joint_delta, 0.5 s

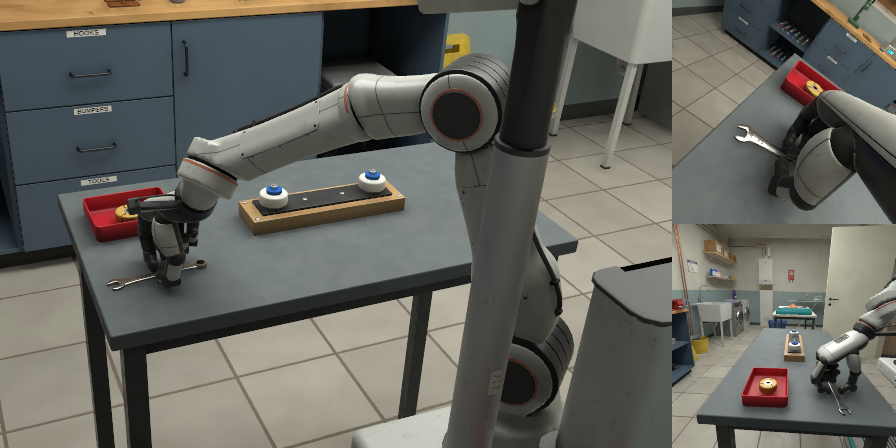R joints -41 14 108 -43 33 54, 558 381 -2, -1 9 -100, 99 13 0, 7, tips 24 46 155, 25 88 156, 9 61 105, -14 57 94, -31 56 85. Torso joints 376. Camera -654 622 791, 79 -37 -49, -39 -92 6

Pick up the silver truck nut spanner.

R500500500499500501493t500507500i501490501m500500500r500500500l500500500
